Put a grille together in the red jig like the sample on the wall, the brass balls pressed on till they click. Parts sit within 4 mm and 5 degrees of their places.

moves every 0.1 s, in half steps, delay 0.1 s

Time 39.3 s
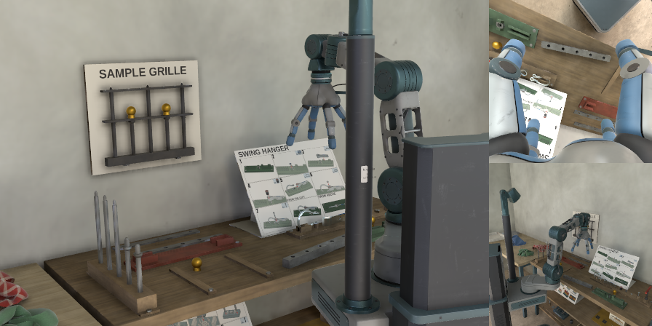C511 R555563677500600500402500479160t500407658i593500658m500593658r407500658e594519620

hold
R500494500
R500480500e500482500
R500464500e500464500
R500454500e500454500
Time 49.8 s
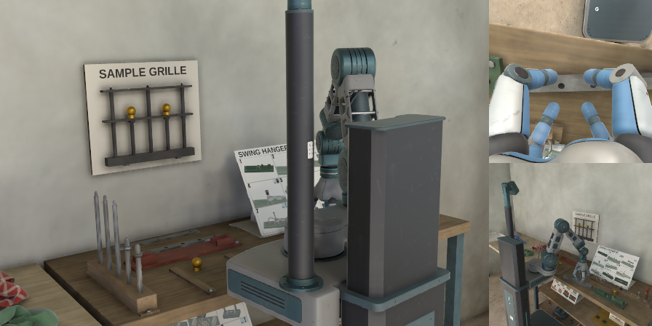C511 R562631678500600500400500503059t500461658i539500658m500539658r461500658e569511631

R504518502
R500508500
hold
hold
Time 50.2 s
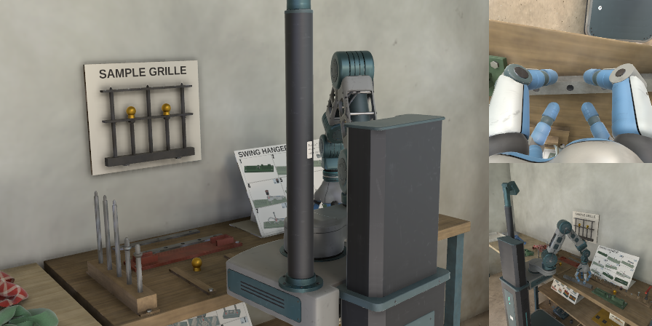C511 R564634680500600500400500503059t500461658i539500658m500539658r461500658e569513635

R483490483
R464482464500498500500
R452484454500496500500
R450496455500494500500
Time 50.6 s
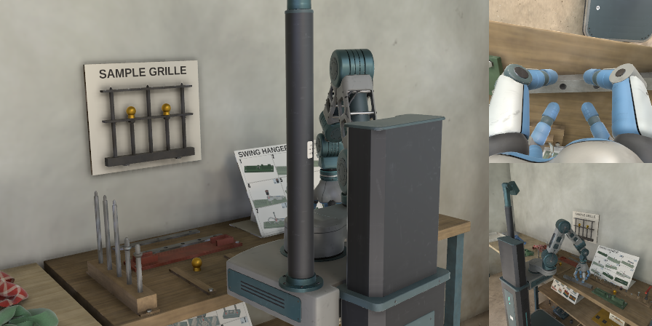C511 R560632677500600500400500503059t500461658i539500658m500539658r461500658e568511631

R465512469e492502489
R484522485
R496518495
hold
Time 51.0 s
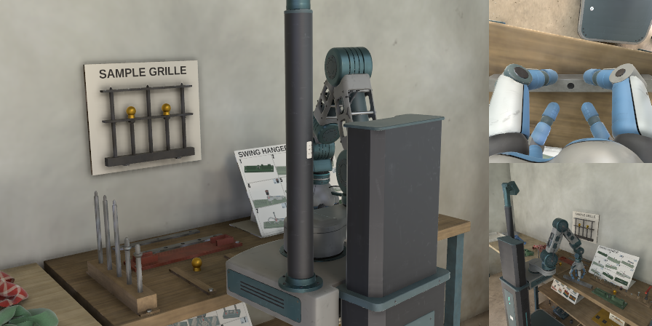C511 R553634670500600500400500500059t500461658i539500658m500539658r461500658e566511628

hold
hold
R500516500
R500530500
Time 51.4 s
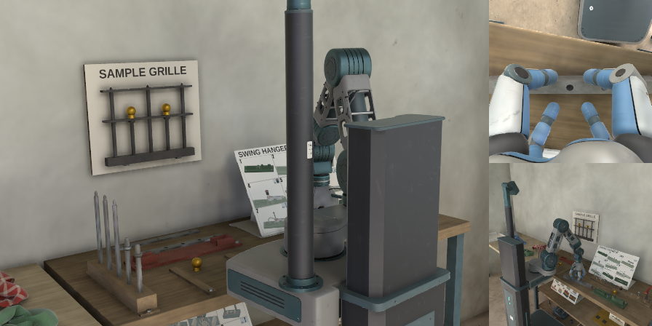C511 R553635670500600500400500500059t500461658i539500658m500539658r461500658e566511629

R500536500
R500532500
R500518500
R500506500
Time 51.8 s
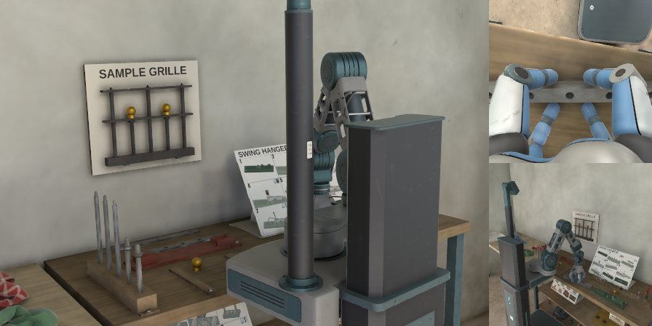C511 R553641670500600500400500500059t500461658i539500658m500539658r461500658e564514635

hold
hold
Rt500506500i495500500m500495500r505500500
hold
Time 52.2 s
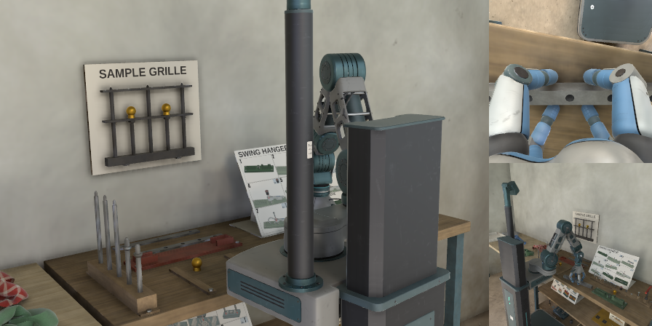C511 R553642670500600500400500500058t500462658i539500658m500539658r461500658e563514636

Rt500506500i495500500m500495500r505500500
Rt500506500i495500500m500495500r505500500
Rt500506500i495500500m500495500r505500500
Rt500506500i495500500m500495500r505500500
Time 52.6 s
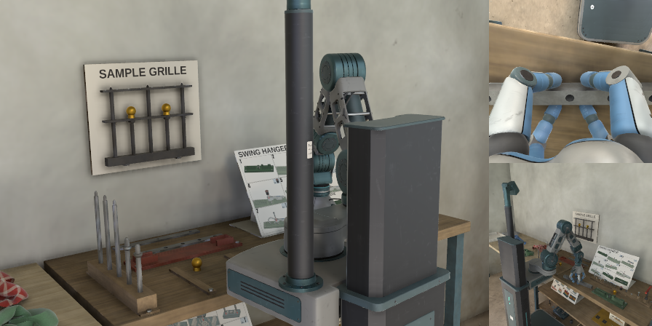C511 R553642670500600500400500500044t500470658i533500657m500533657r467500657e563514636

Rt500501500i495500500m500495500r505500500
Ri495500500m500499500r501500500
Rt500502499i499500499m500499499r502500499
Rt500512495i486500494m500485494r515500494
Rt500521490i473500485m500471485r530500485
Rt500527486i464500478m500462477r539500477
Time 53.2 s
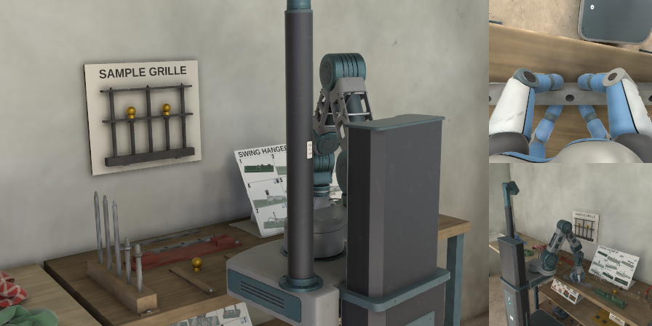C511 R553642670500600500400500500038t500473657i528500657m500529657r470500658e563514636

R500496500m500463478r537500478
R497484500t500525487i466500480
R493470500
R471468501
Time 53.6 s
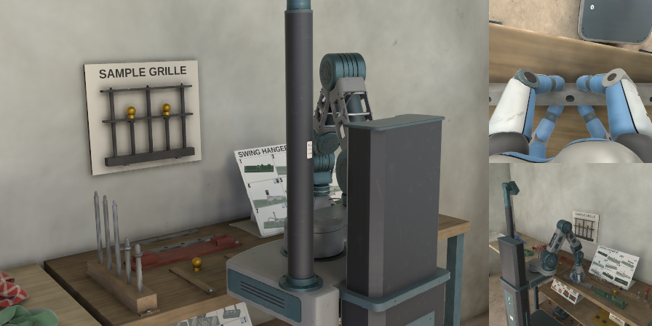C511 R553641670500600500400500500033t500475657i525500656m500527657r472500657e564514635

R446472504500502500500
R417474508500504500500
R401472507500504500500
R394474507500504500500
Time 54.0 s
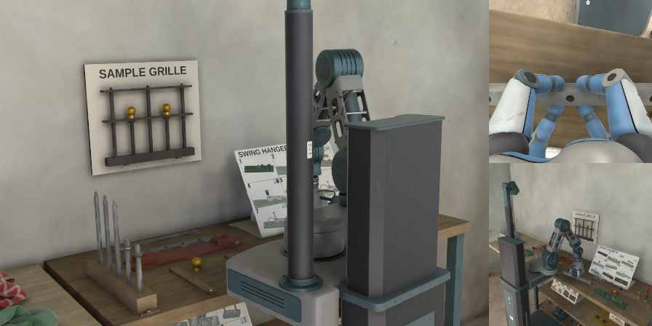C511 R542635671500600500400500502033t500475657i525500656m500527657r472500657e560511632

R393478509500506500500
R391482510498506501500
R393484509498506501500
R393488509500508500500
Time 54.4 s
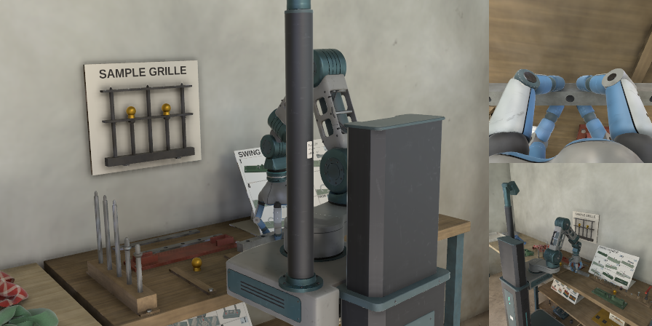C511 R520631672500600500400500506033t500475657i525500656m500527657r472500657e549511635

R393492509501508502500
R390494508501506502500
R391494507500506500500e435522520
R391494507500506500500
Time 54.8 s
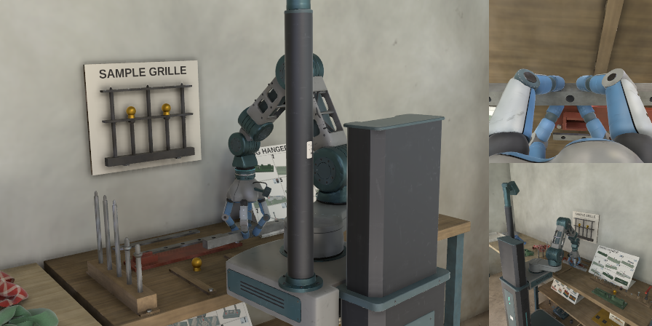C511 R497629674500600500401500511033t500475657i525500656m500527657r472500657e535514640

R393494506501506502500
R390494505501506502500
R393494506501506502500
R405500505
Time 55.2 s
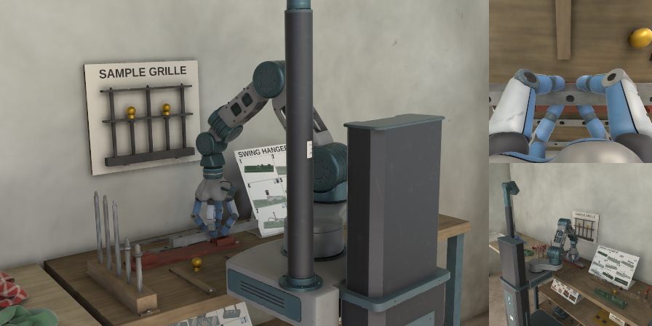C511 R474629676501600500401501516033t500475657i525500656m500527657r472500657e520518643

R422506505501502502500
R452516502
R478520501
R496514501
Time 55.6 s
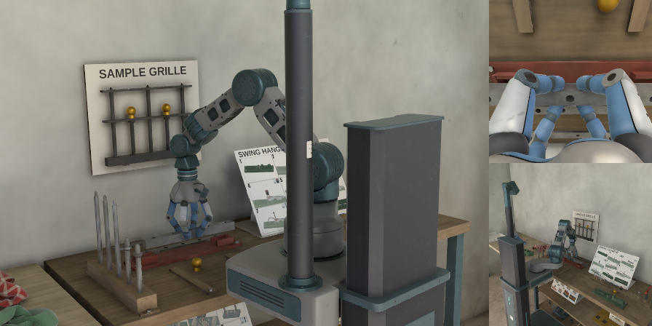C511 R457631676501600500402501518033t500475657i525500656m500527657r472500657e507523646

hold
Rt500524487i467500480m499464478r537500477
hold
Rm499464478
R497500500m499464478
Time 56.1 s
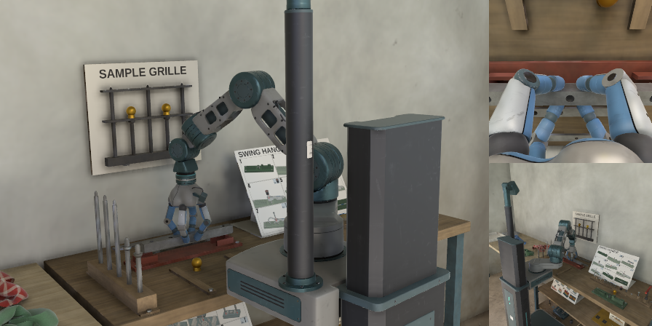C511 R457633677500600500402500518033t500475656i525500656m500527657r473500657e506524646

R496504498m499464478
R497506500m499464478
R500506500t500524488m499464479
R500506500m499464479
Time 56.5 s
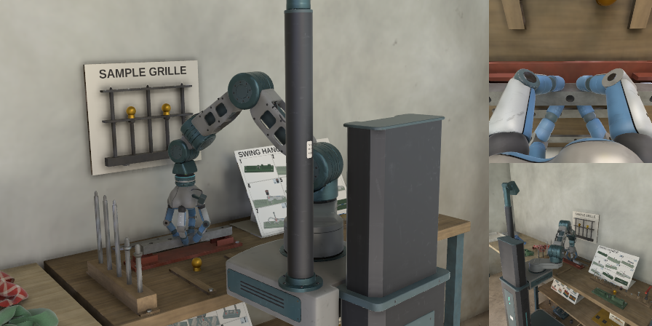C511 R456634677500600500402500518033t500475656i525500656m500527657r473500657e505525647

R500508500m499464479
R500510500m498464479
R500512500m498464479
R500514500m498464478
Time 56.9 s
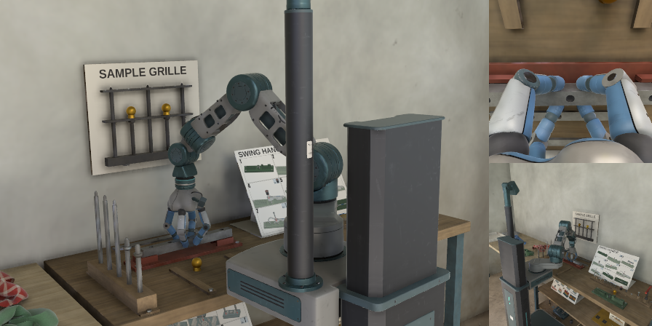C511 R456636677500600501402500518033t500475657i525500656m500527657r473500657e504526647

R502516499m498464478
R502516499m498464478
R502518499m498464478
R502520499t500524487i466500479r536500479
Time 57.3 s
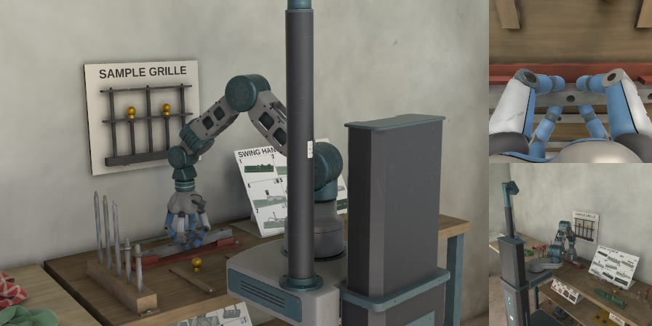C511 R456638677501600502402500518033t500475656i525500656m500527657r473500656e503527647

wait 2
R502508499
R502498499
R502488499
R502476499
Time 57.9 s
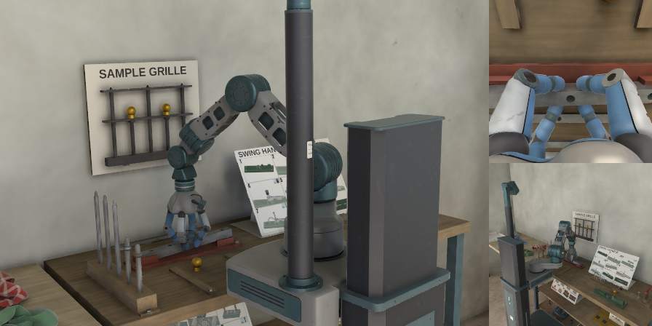C511 R456638677501600501402501518033t500475656i525500656m500527657r473500657e503527647

R500472500
R500476500
R500486500498500501500
hold
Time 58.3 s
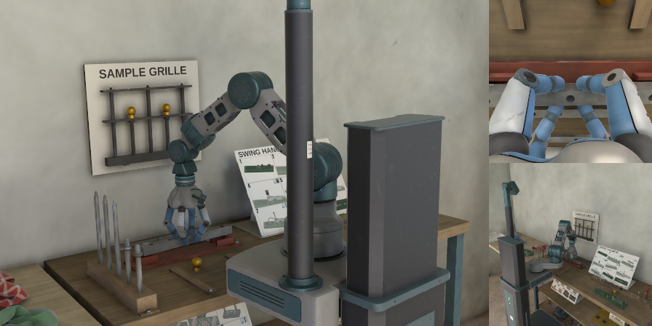C511 R456633676500600500402500518033t500475656i525500656m500527657r473500657e505525647

hold
hold
R501500502500500503500
R501502502501500504500
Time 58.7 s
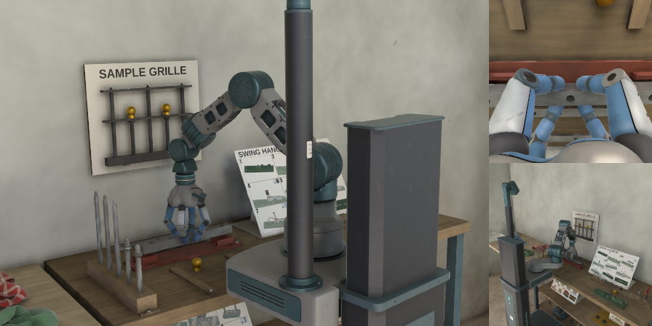C511 R456633676500600500402500518033t500475656i525500656m500527657r473500657e505524647

R501504502
R499506498
R499508498
R502508499
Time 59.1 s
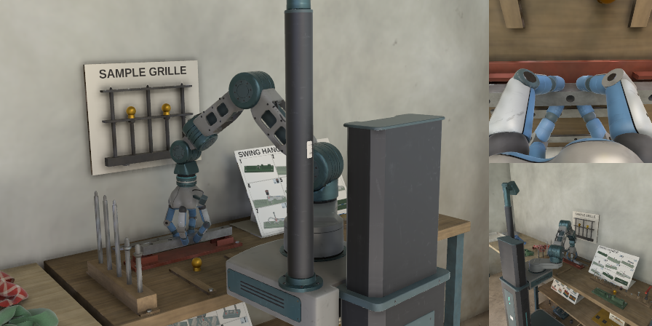C511 R456635677498600500402498518033t500475656i525500656m500527657r473500657e506525647

R502510499
R502512499
R500514500
R500516500
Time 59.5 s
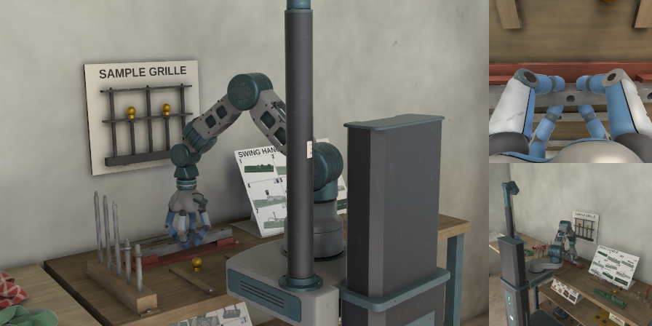C511 R456637677498600501402498518033t500475656i525500656m500527657r473500657e505526647

R500516500
R500518500
R500520500
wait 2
R501508502
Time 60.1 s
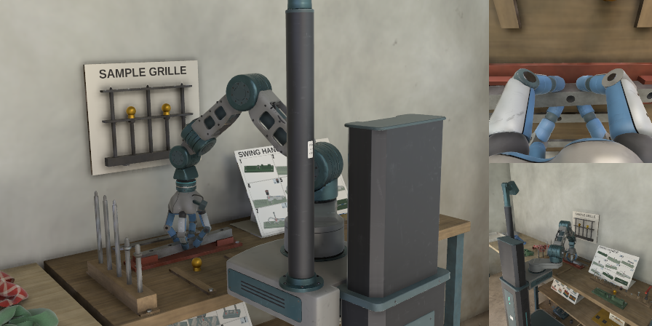C511 R456638677499600502402498518033t500475656i525500656m500527657r473500657e504526648

R501498502
R500488500
R502476499
R502472499
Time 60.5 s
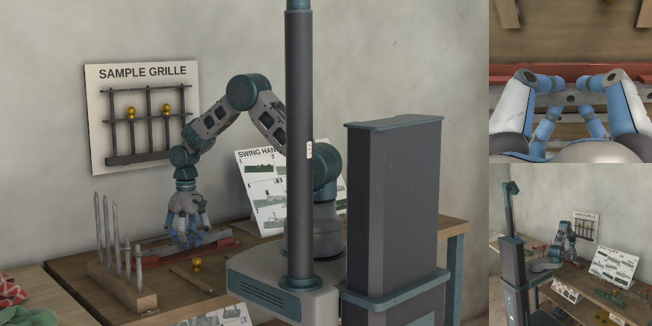C511 R456637677499600501402499518033t500475656i525500656m500527657r473500657e504526647

R501478502
R498486501e507502500
hold
R502496499498500501500
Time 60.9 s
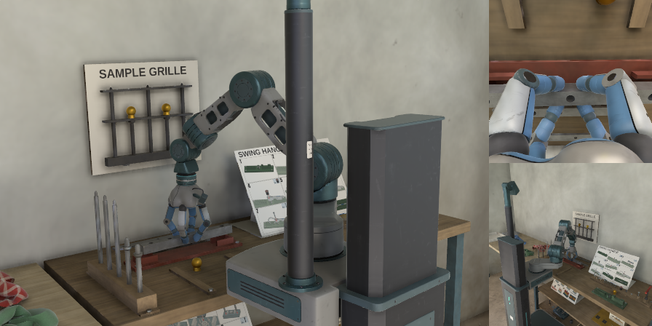C511 R456633677498600500402498518033t500475656i525500656m500527657r473500657e506524647

hold
hold
R500500500
R500504500
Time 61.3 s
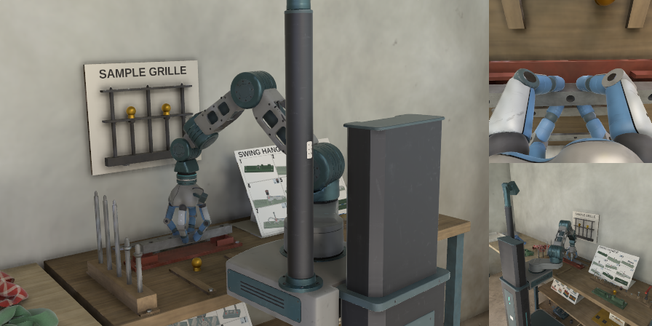C511 R456633677498600500402498518033t500475656i525500656m500527657r473500657e507525647

R500506500
R500506500
R500506500
R500508500
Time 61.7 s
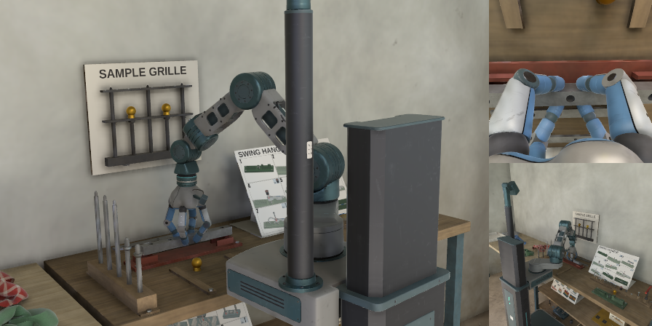C511 R456634677498600500402498518033t500475656i525500656m500527657r473500657e506525647

R502510499
R502512499
R500514500
R500516500
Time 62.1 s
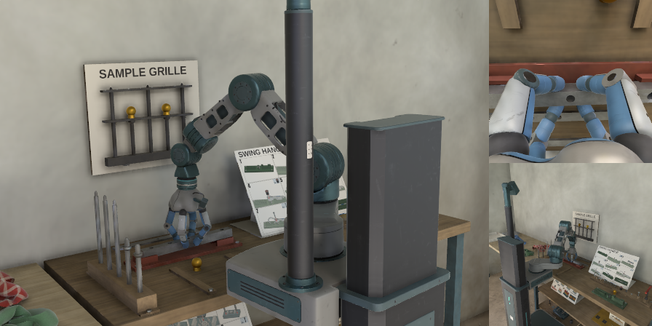C511 R456637677498600500402498518033t500475656i525500656m500527657r473500657e505526648

R500516500
R500518500
R500520500
hold
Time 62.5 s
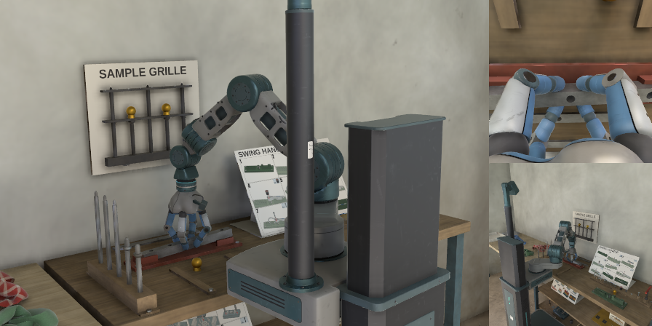C511 R456638677498600501402498518033t500475656i525500656m500527657r473500656e504527648

hold
R502510499
R502498499
R502488499
R500476500
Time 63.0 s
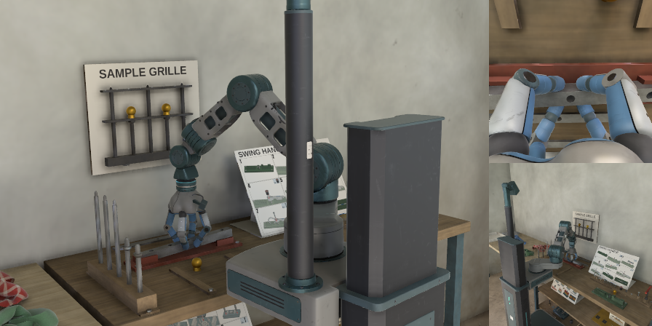C511 R456638677499600501402499518033t500475656i525500656m500527657r473500657e504526647

R500474500
R500476500
R500486500
hold
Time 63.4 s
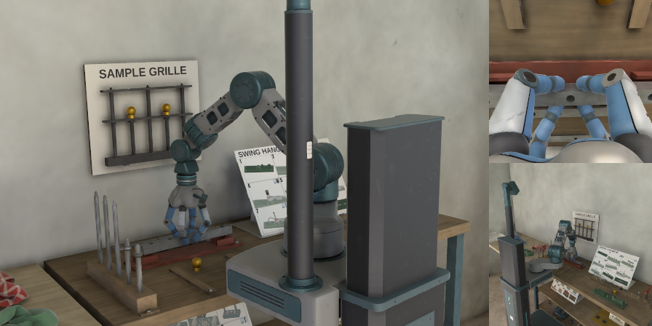C511 R456633677498600500402498518033t500475656i525500656m500527657r473500657e506525647

hold
R500500500
R500502500500500503500
R500504500
R502506499
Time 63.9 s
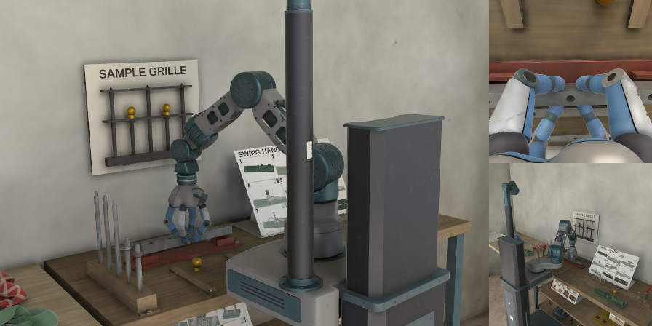C511 R456634677497600499402497518033t500475656i525500656m500527657r473500657e507524647

R500508500
R500508500
R500510500
R502512499
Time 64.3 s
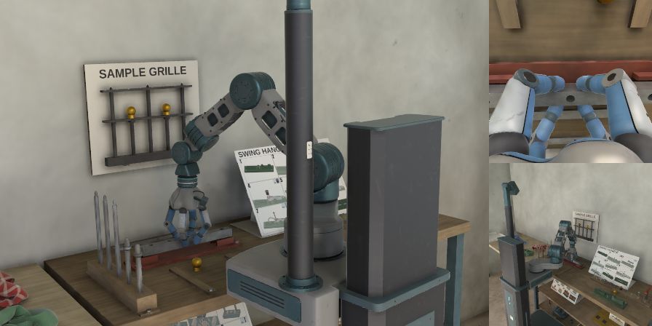C511 R456636677496600499402497518033t500475656i525500656m500527657r473500657e506525648

R502514499
R500516500
R500516500
R500518500
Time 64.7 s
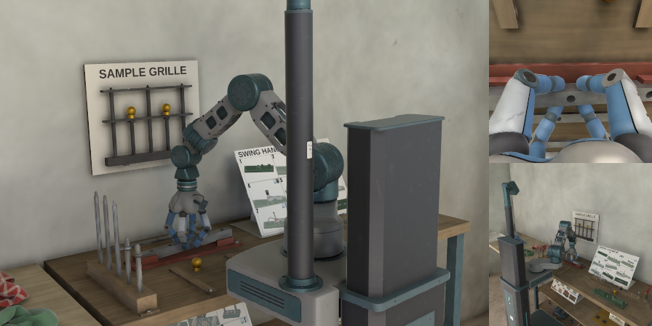C511 R456638677497600500402497518033t500475656i525500656m500527657r473500657e505526648

R500520500
hold
hold
R501510502
R501498502
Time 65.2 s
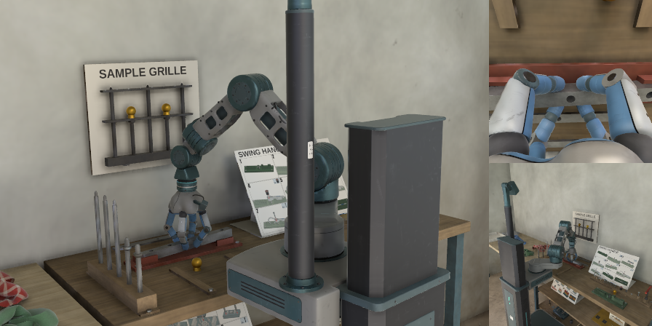C511 R456638677498600501402497518033t500475656i525500656m500527657r473500656e504526648

R500488500
R502476499
R502472499
R501478502
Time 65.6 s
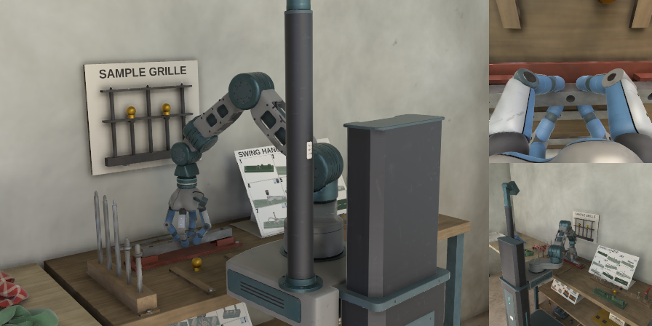C511 R456635677497600500402497518033t500475656i525500656m500527657r473500657e506525647

R498486501
hold
hold
hold
R493500493
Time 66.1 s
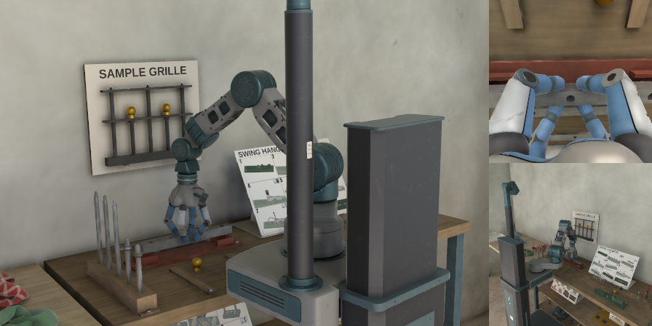C511 R456633677496600499402497518033t500475656i525500656m500527657r473500657e507524647

R485502489
R486504491
R495506496
R502506499
